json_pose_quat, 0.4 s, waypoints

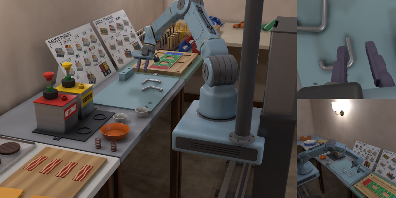R 497 -343 76, 1 60 -80, 100 -4 -1, 27. Base. Camera -178 1432 688, 32 -87 -38, -94 -34 -1
{"arm": {"position": [0.497, -0.343, 0.076], "rotation": [0.223, -0.685, -0.656, -0.223], "gripper": 0.027}, "base": [0.000, 0.000, 0.000]}

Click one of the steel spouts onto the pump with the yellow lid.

{"arm": {"position": [0.488, -0.383, 0.053], "rotation": [0.230, -0.668, -0.670, -0.226]}}
